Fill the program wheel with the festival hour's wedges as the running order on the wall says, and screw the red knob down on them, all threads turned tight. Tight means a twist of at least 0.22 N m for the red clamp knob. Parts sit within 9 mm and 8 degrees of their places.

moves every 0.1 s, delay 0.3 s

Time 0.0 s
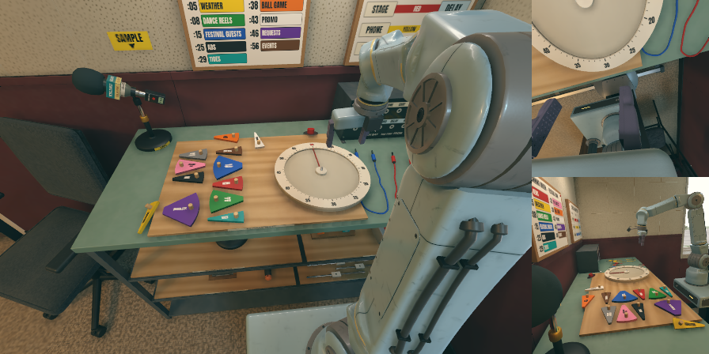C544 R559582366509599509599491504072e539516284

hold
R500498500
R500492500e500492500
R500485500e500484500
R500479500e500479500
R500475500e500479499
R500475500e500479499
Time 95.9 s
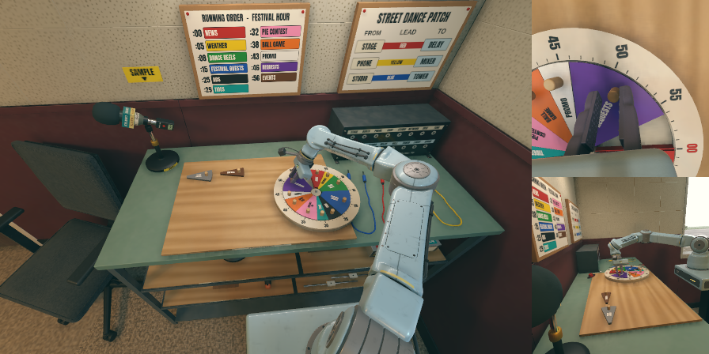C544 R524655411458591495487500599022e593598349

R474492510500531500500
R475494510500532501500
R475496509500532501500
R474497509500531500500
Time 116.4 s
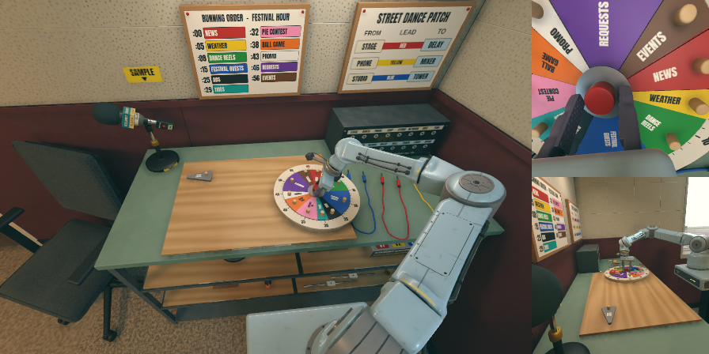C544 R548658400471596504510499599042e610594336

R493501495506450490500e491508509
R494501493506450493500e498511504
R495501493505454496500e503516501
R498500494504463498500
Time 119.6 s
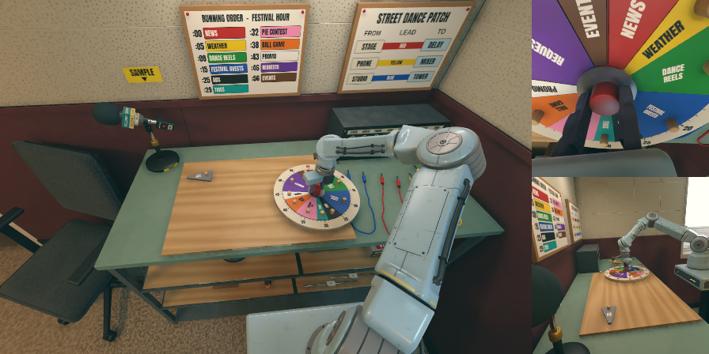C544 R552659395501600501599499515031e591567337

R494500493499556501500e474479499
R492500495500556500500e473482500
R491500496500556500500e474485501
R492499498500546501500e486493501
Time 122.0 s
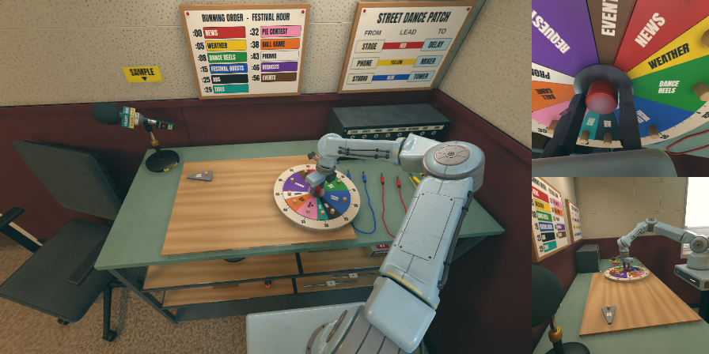C544 R551659398500600500565500576039e601581339

R490500500500442500500e503527506
R490501498500443500500e503527505
R491501496500443500500e503524503
R492501495500442500500e504527502
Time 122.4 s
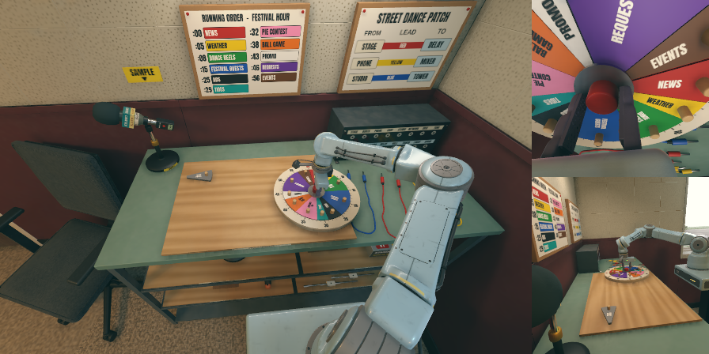C544 R547659399500600500483500598039e603594341

R493500493501443501500e504526501
R495500492500446501500e505524499
R500501494500467500500e503515499
R503501497500488500461
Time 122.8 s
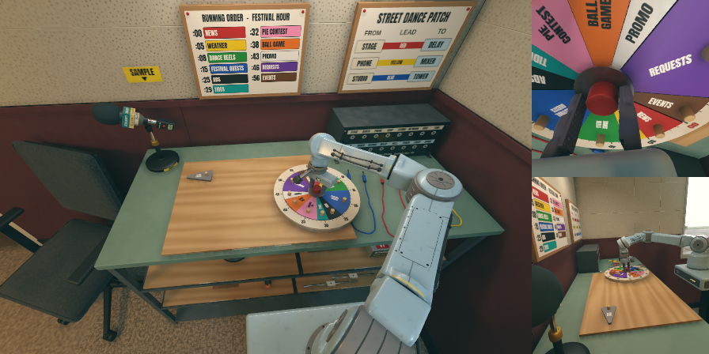C544 R544659397500600500409500542039e605605342

R503500499
hold
hold
hold
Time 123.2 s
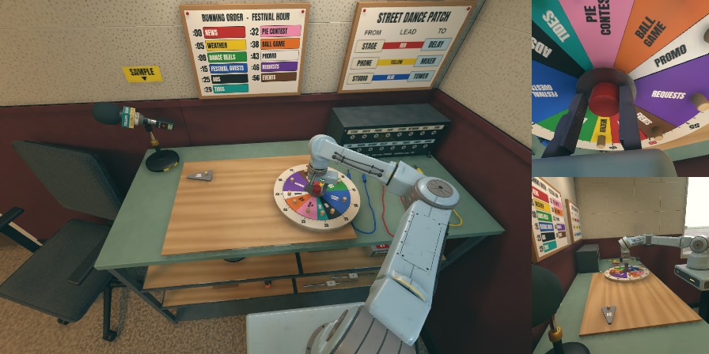C544 R544659395500600500403500523031e606609342

hold
R500499500500502500500
R501499502500514499500
R502499504500529499500e498485500
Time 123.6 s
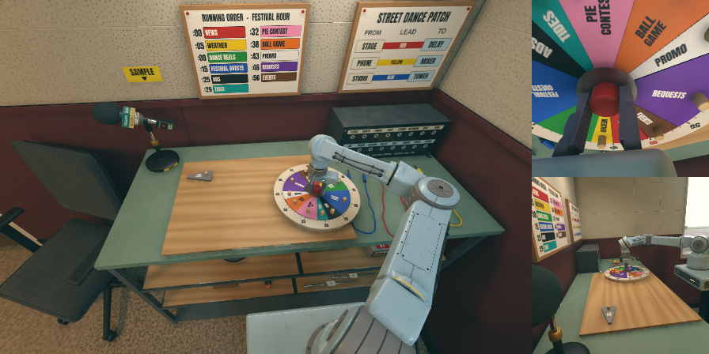C544 R544659395500600500403500523030e606609342

R504499505500544499500e497480500
R505499505500553499500e497476499
R507499504499557499500e496472498
R508499503499557499500e495469497
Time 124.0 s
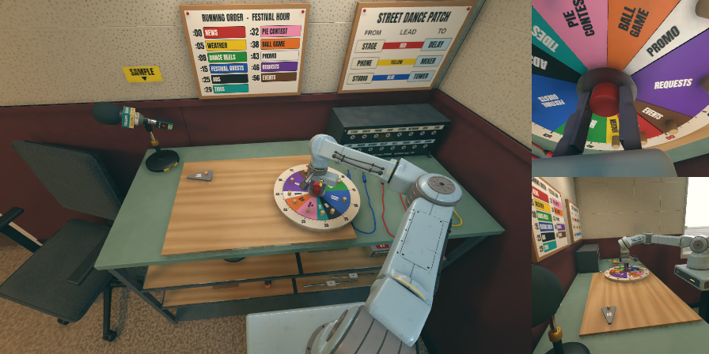C544 R545659397499600500419499559030e605604342

R509499501499557499500e494470497
R509499500498558499500e494471496
R509499498498558499500e493472496
R509499496498558500500e492471495
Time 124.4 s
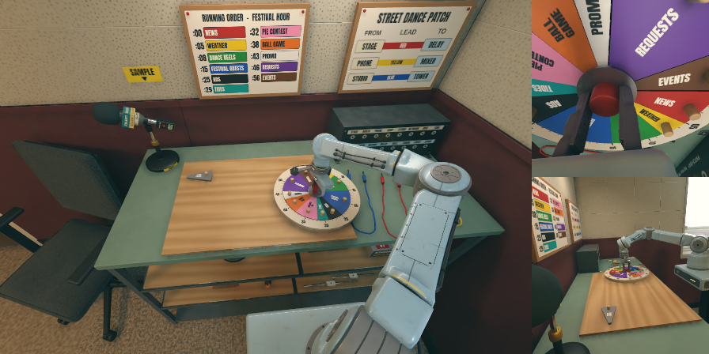C544 R548659398499600501492499600030e604593340

R508499494498558500500e491470494
R506498493498558500500e489470495
R505498492498558500500e487470495
R503498491499556500500e486472495
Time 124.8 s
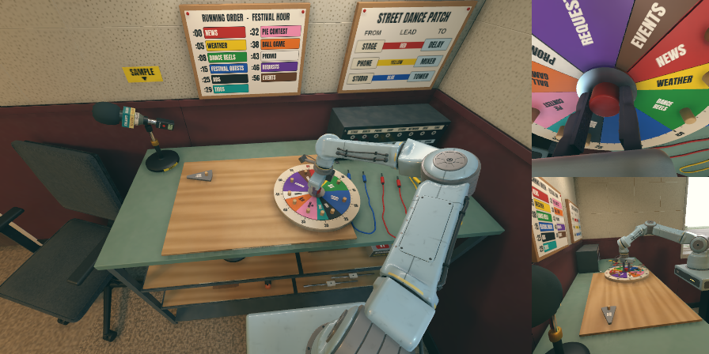C544 R551659397500600501570499571030e600581339

R502498491499557500500e483472495
R500498491499558500500e480472496
R498498491499558500500
R496498492499557500500
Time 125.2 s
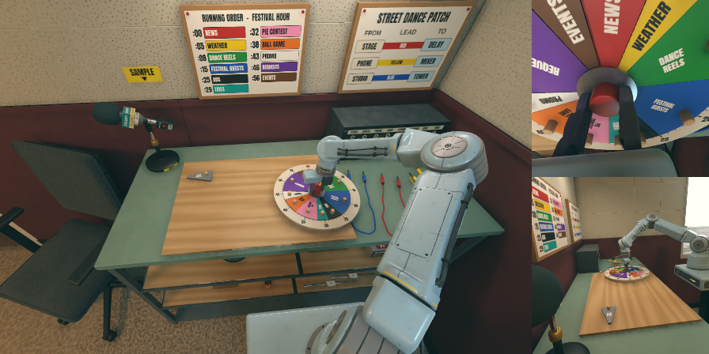C544 R552660394500600501600500493030e594569337

R495498493499557500500e473477499
R494498495500556500500e474480499
R495498496500545500500
R496498498500533500500
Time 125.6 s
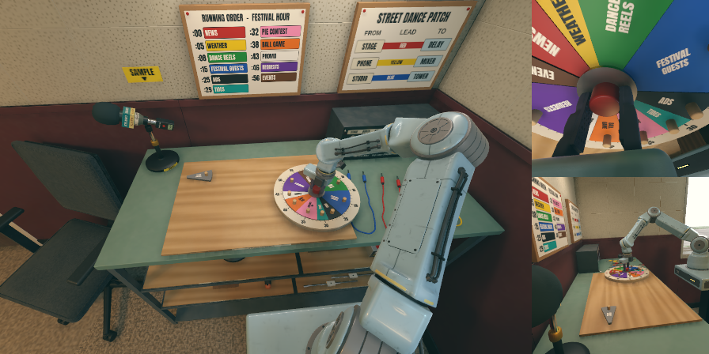C544 R551660391500600500559500419030e583558336

R498498499500518500500
hold
hold
R500498497500500500510
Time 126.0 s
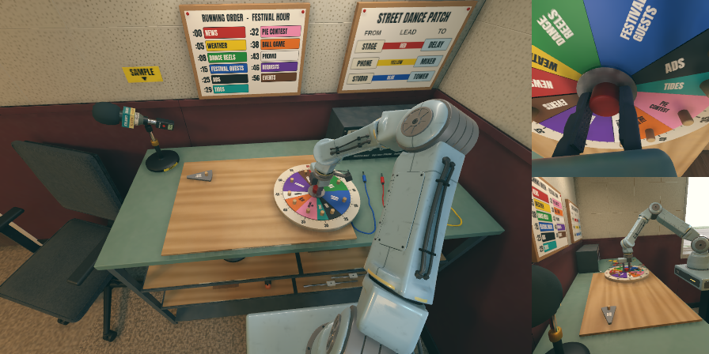C544 R549660391500600500512500401030e576554337

R501498496500496500509
R504498497500476500500
R508499498500454500500
R509499501500442500500e532518497
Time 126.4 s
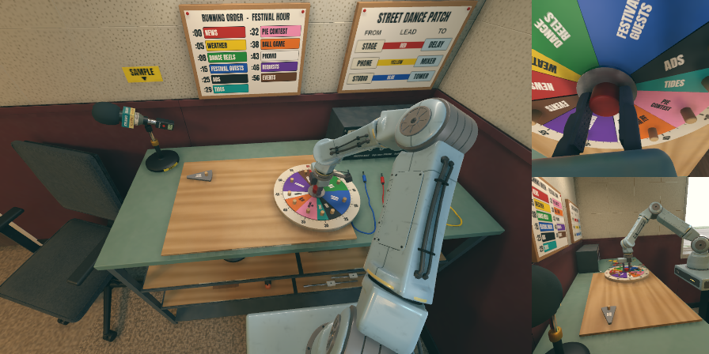C544 R549660390500600500514500401030e576554336

R509499503500441500500e533522498
R508499505500442500500e530524499
R504500508500442500500e526527501
R501501509500442500500e522528503
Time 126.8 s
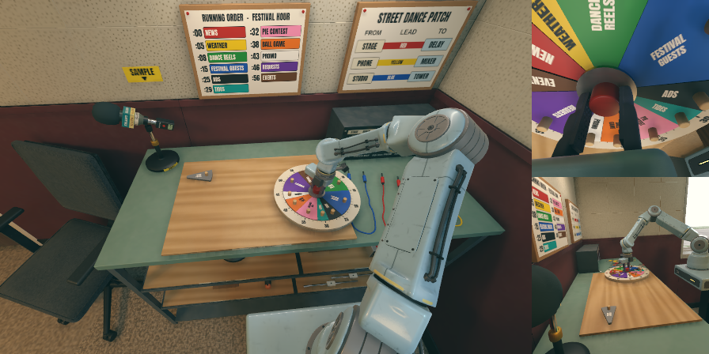C544 R552659392500600500579500439038e587561336

R500500509501442501500e519529504
R498500510500442501500e516530505
R496501509500443500500e512530506
R493501507500443500500e509529507
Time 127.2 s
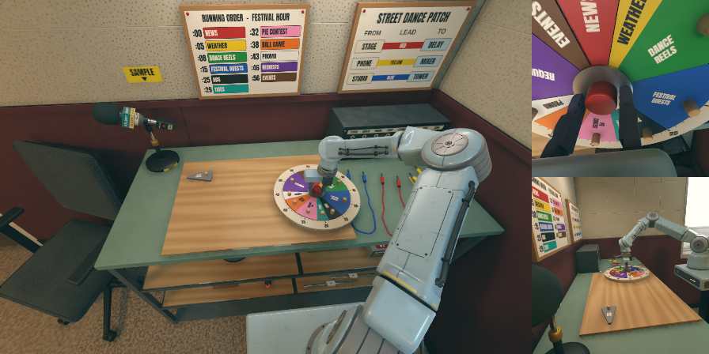C544 R553659395500600500598500522039e597573337

R492500505500443500500e507528507
R491500504501443500500e505528507
R490501503501441500500e504528506
R490501500500442500500e503525505
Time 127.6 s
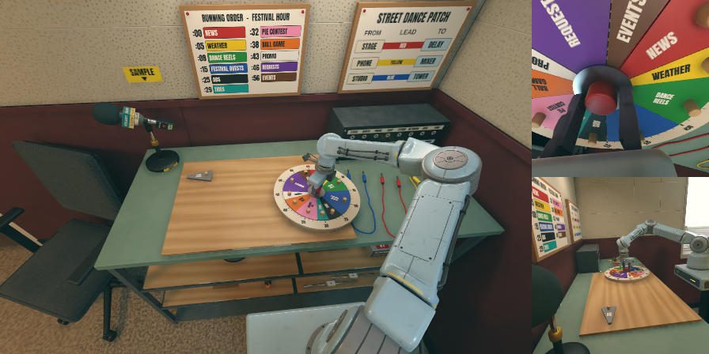C544 R551659399500600500548500588039e602585340

R490500498500442500500e503527505
R491500496500443500500e503527504
R492501494500442500500e503525502
R493501493500442501500e503525501
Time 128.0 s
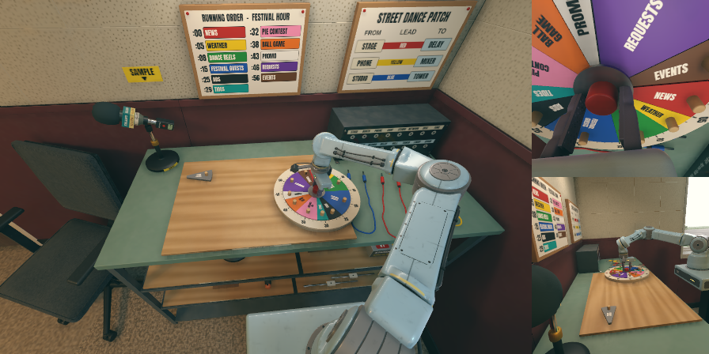C544 R546659399500600500462500593039e604597342

R496500492500447501500e505525499
R500500495500466500500
R503501497500488500461
hold
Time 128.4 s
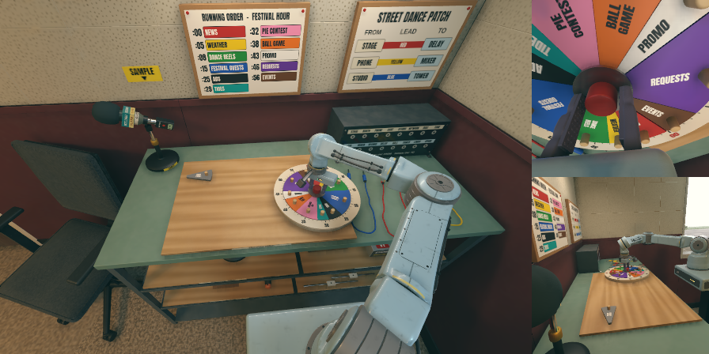C544 R544659396500600500406500533039e605608342

hold
hold
hold
hold
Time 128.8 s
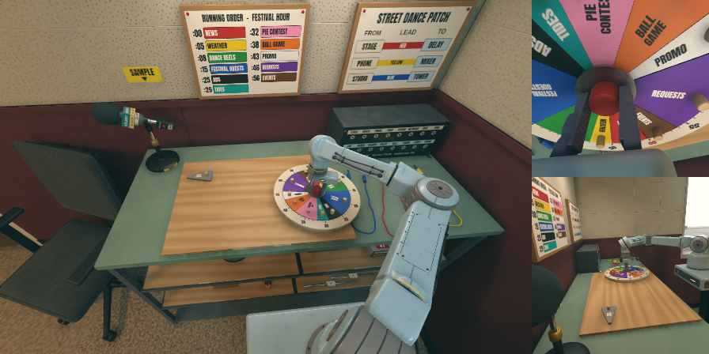C544 R544659395500600500402500522031e606610342

R500500500500503499500
R501500502500515499500
R502500504500529499500e498486500
R503500505500543499500e497480500
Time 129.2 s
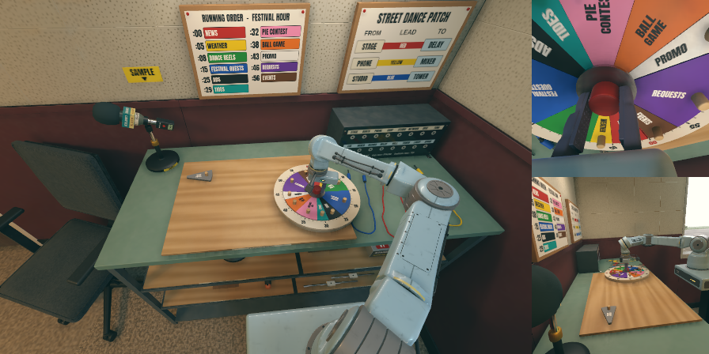C544 R544659395500600500403500524031e606610342

R505500505499552499500e497476499
R506500504499556499500e495472499
R507499503499557499500e495472498
R508499502499558499500e495472497
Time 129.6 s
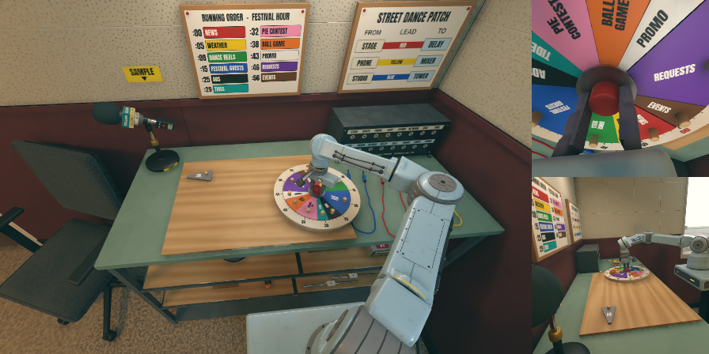C544 R545659397499600500433499575031e605602342

R508499500499557500500e494473497
R508499498498556500500e493471496
R507499497498557500500e491471496
R506499495499558500500e490470495
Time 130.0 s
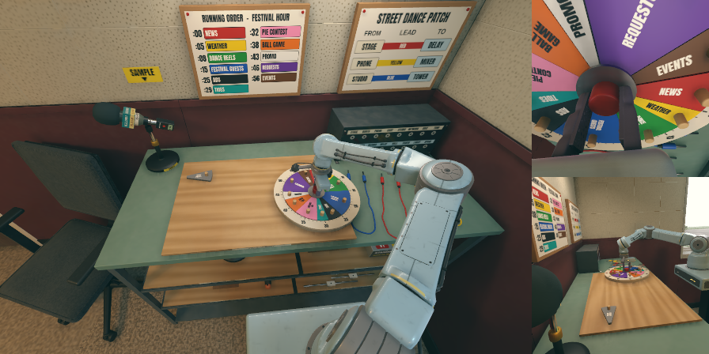C544 R549660398500600501524499597031e603590340

R505499494499558500500e489471495
R504499494499557500500e487472496
R503499493499557500500e485472496
R501499493499556500500e483473496
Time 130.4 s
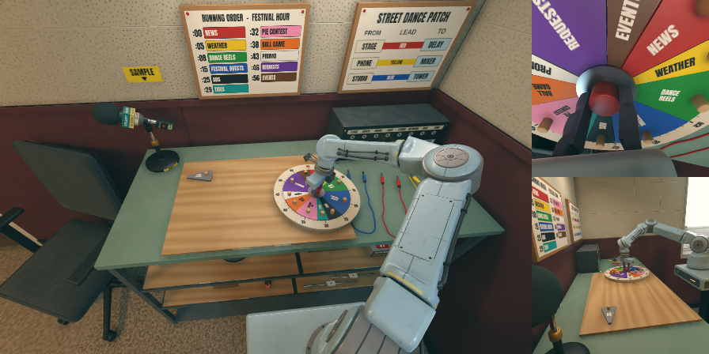C544 R552660396500600501590500544031e599578338

R499499493499558500500e480473497
R498499493499558500500e477474498
R496499494499557500500e475475499
R495499495500558500500e472477500
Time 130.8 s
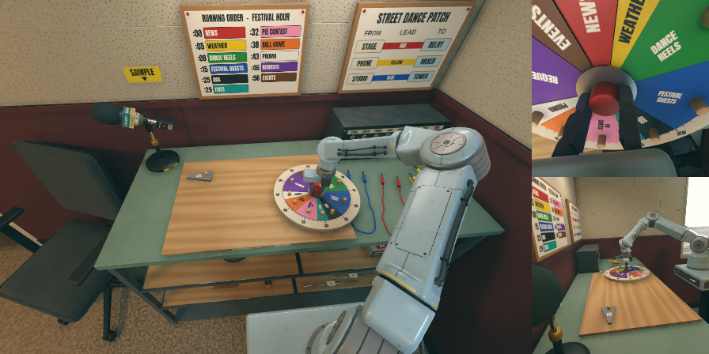C544 R552660393500600500596500471031e592566337

R494499497500556500500e471480500
R495499498500544500500e476486501
R497499500500532499500e482490501
R499499500499517499500
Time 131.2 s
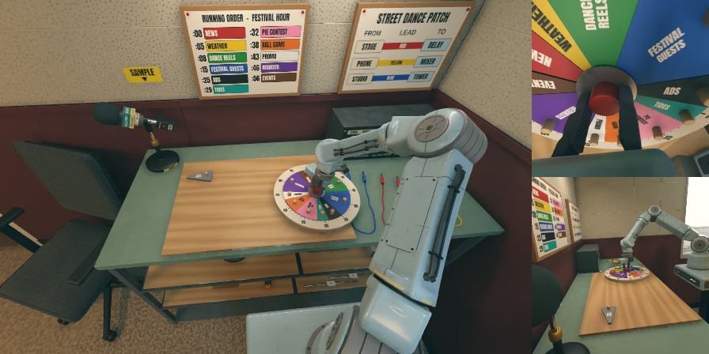C544 R550660391499600500541500409031e581556337

R500499501499506500500
hold
hold
R501499498500500500510
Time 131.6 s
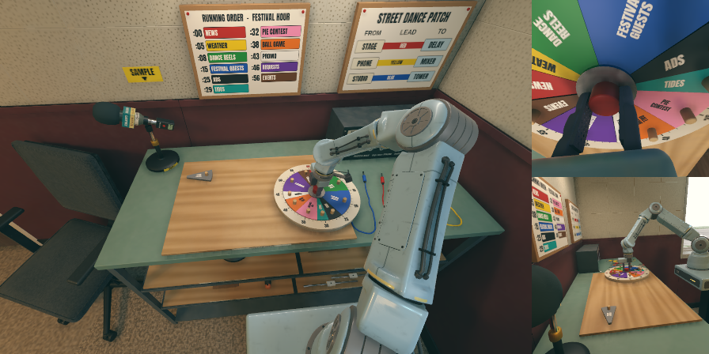C544 R549660390500600500511500401031e576554337

R502499496500496500508
R505499497500475500500
R507500501500453500500
R508501505500444499500
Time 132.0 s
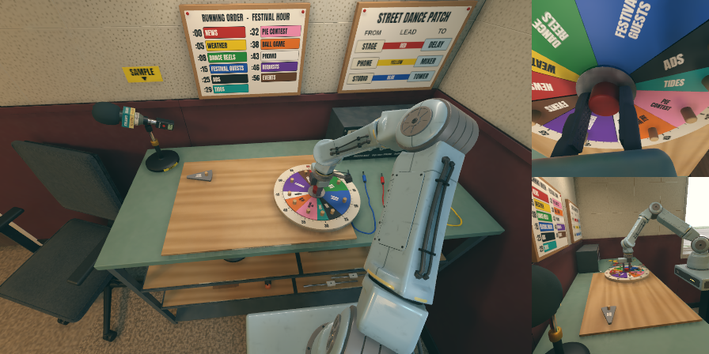C544 R550659389500600500518500402041e576553336

R507500506500443500500e530523500
R505500508500442500500e531527501
R505500509500442500500e526528502
R501500509500442500500e521528503
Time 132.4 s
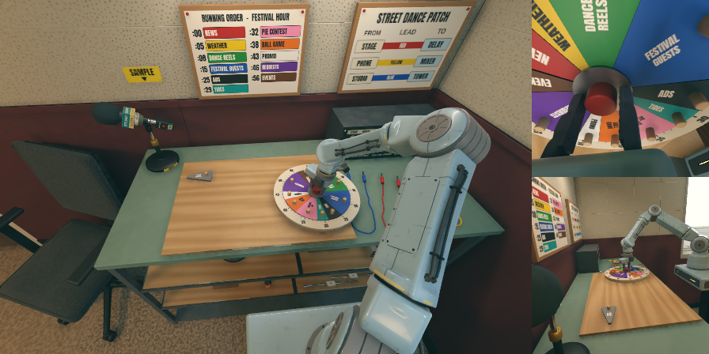C544 R552659391500600500579500438039e588561336

R500501510500443500500e518529504
R498501509500443500500e515529505
R495501508500443501500e512529506
R494500507500442501500e510529506
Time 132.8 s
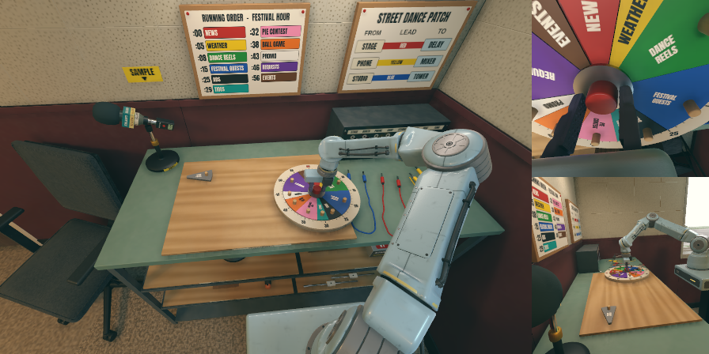C544 R553659395500600500598500521039e597573337

R493500506501443500500e507529507
R491501504501442500500e505528507
R490501503500442500500e503527507
R490500501500443500500e502526506
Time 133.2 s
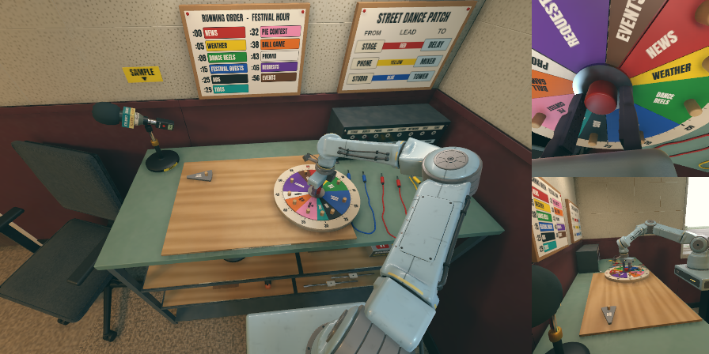C544 R551659398500600500547500588039e602586339

R490500498500443500500e502526505
R491501496500443500500e503525503
R492501495501445500500e504526502
R497500495500466500500
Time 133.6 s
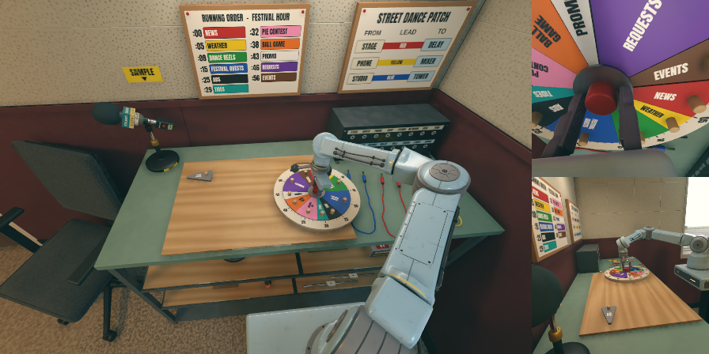C544 R546659399500600500464500593039e604597342

R502500496500488500461
hold
hold
hold
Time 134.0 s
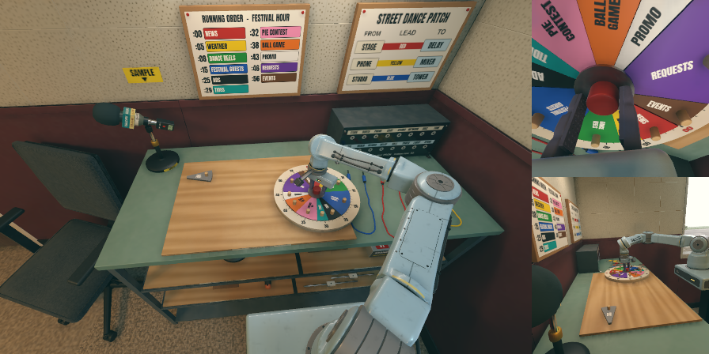C544 R545660397500600500421500562037e605605342

hold
hold
R500500500500505500500
R503500502500525500500
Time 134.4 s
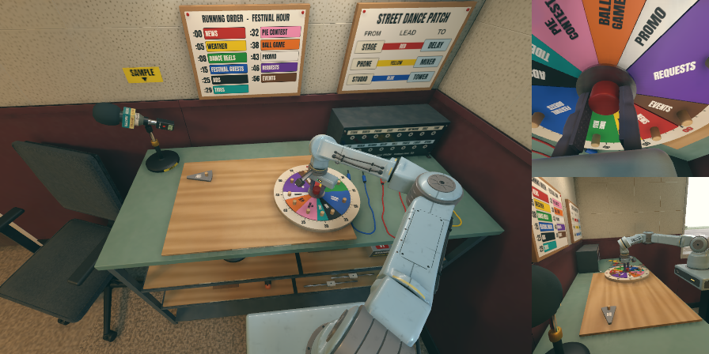C544 R545660397500600500421500562031e605605342

R505500503499546500500e497478498
R507500503499557500500e497476497
R508500501499560500500e495472497
R508500500499560499500e495471496
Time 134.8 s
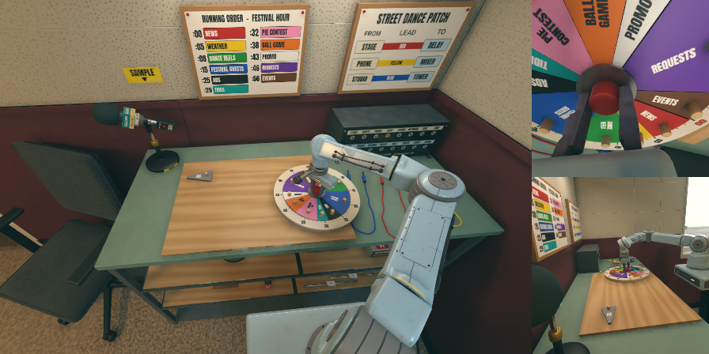C544 R546660398500600500447500585031e605599341

R508500498499558499500e494473496
R507500497499558500500e492470495
R506500495499558500500e491471495
R505500494499558500500e490472495
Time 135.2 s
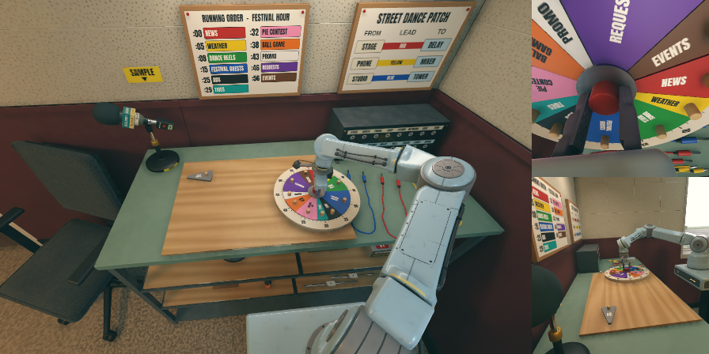C544 R549660398500600501533499594031e603588340

R504500493499558500500e487471495
R502500493499558500500e485472496
R501500492499557500500e483472496
R499500492499559500500e479472497
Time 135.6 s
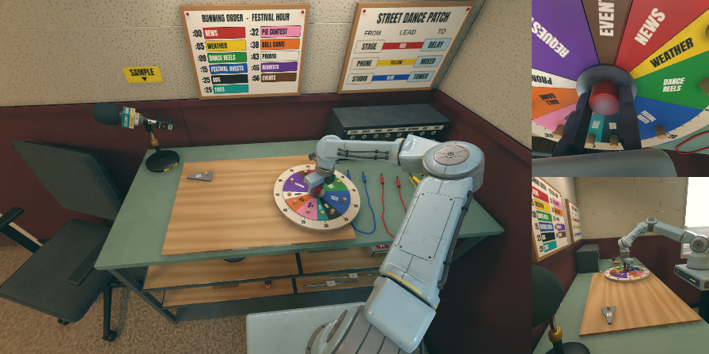C544 R552660396500600501594499534031e598575338

R498500493499555500500e478475498
R498500495500540500500e483482499
R499499498500522500500
R500499499500514500500
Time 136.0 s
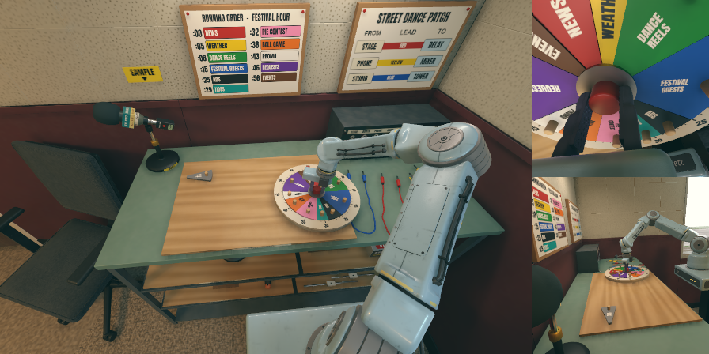C544 R552660392500600500587500451031e590563337

R500499499500512500500
R500499499500512500500
R500500499500513500500
R500500499500513500500
